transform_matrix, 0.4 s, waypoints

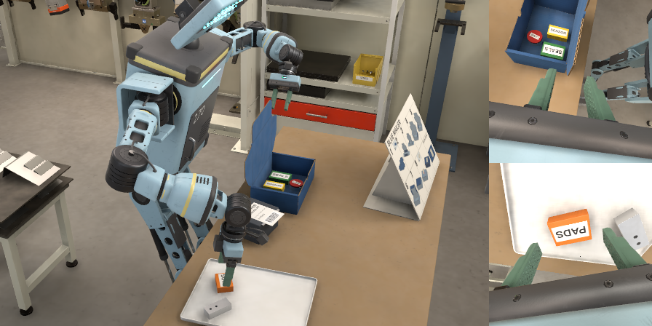R 363 -534 58, -17 -8 -98, 46 -89 -1, 86. L 315 210 225, 1 -71 -71, -100 1 -1, 40. Base. Camera 796 -1691 1148, -27 82 -51, 95 31 0
right matrix: 0.870 0.464 -0.168 0.363 0.458 -0.886 -0.076 -0.534 -0.184 -0.011 -0.983 0.058; gripper: 0.086
left matrix: -0.013 -1.000 0.005 0.315 -0.707 0.005 -0.707 0.210 0.707 -0.013 -0.707 0.225; gripper: 0.040
base: 0.000 0.000 0.000

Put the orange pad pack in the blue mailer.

right matrix: 0.870 0.464 -0.167 0.361 0.458 -0.886 -0.077 -0.534 -0.183 -0.010 -0.983 0.021
left matrix: -0.012 -1.000 0.005 0.315 -0.707 0.005 -0.708 0.210 0.708 -0.013 -0.707 0.225
